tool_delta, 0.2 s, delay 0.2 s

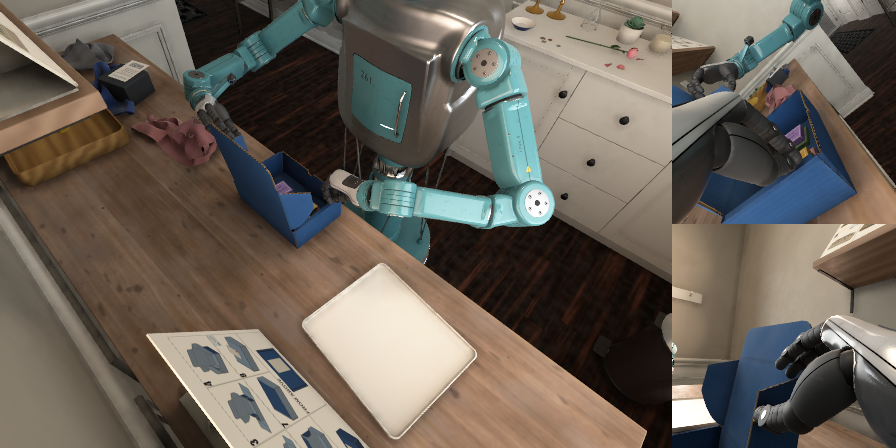R -224 568 681, 67 46 -59, -17 -68 -72, 47, tips 16 16 125, 21 77 126, 4 77 125. L 15 686 598, -29 93 24, 71 38 -59, 0, tips 13 -48 122, 21 -50 125, 4 -49 124. Base. Camera 1575, 2 80 60, 100 -3 0

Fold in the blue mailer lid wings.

R495499494528495483505t499497499i500502500m500503500 L500502505499500500500t506476487i497519489m501509495
